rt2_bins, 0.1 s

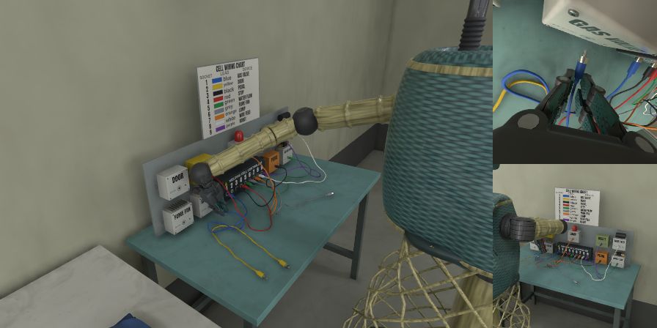R 802 131 57, 1 -41 -91, -1 -91 41, 14. Base. Camera -26 972 775, 58 -71 -40, -79 -61 -3

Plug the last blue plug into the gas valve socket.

0 128 128 128 128 128 128 255 128 128 128
